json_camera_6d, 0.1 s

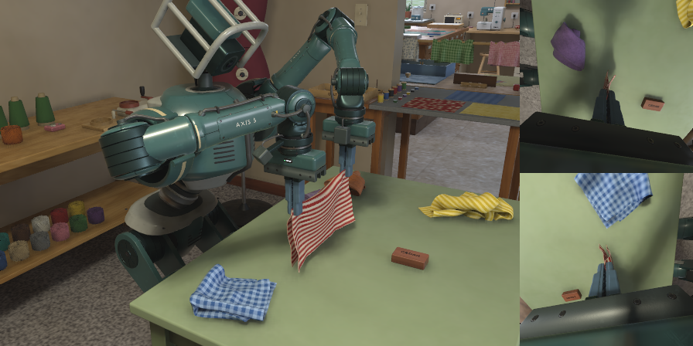R 69 69 980, 3 93 36, -83 -17 52, 2. L 202 -6 1169, 1 93 36, 83 19 -52, 3. Base. Camera 1362, -2 -94 -35
{"right": {"position": [0.069, 0.069, 0.980], "rotation": [-0.550, 0.322, -0.771, -0.835, -0.174, 0.522], "gripper": 0.002}, "left": {"position": [0.202, -0.006, 1.169], "rotation": [0.551, -0.302, 0.778, 0.835, 0.190, -0.517], "gripper": 0.003}, "base": [0.000, 0.000, 0.000]}

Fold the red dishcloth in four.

{"right": {"position": [0.067, 0.065, 0.980], "rotation": [-0.550, 0.321, -0.771, -0.835, -0.176, 0.522], "gripper": 0.000}, "left": {"position": [0.200, -0.010, 1.168], "rotation": [0.551, -0.302, 0.778, 0.835, 0.192, -0.516], "gripper": 0.000}, "base": [0.000, 0.000, 0.000]}
